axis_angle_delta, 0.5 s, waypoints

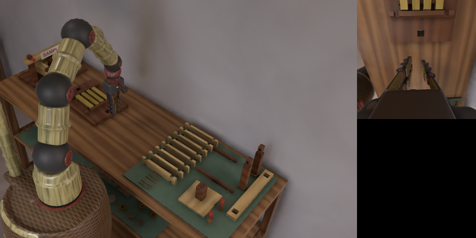R 564 274 905, 0 1 -100, 100 -4 0, 26. Base. Camera -428 -868 2161, 60 45 -66, 64 -77 5

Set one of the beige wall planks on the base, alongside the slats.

position: 1.7 -19.7 0.6; rotation: -0.43 -0.06 0.90 1.4
base: 0.0 0.0 0.0
